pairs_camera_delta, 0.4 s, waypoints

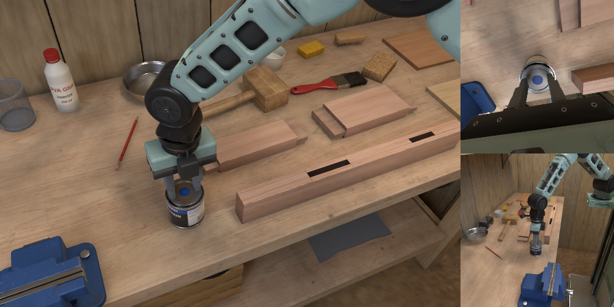R -86 63 742, -4 67 74, 92 -27 29, 38. Camera 678, 3 -68 -74

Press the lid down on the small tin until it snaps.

position x=+0 y=-15 z=-17 rotation rx=-0.2 ry=+0.1 rz=-0.2 grip=+40
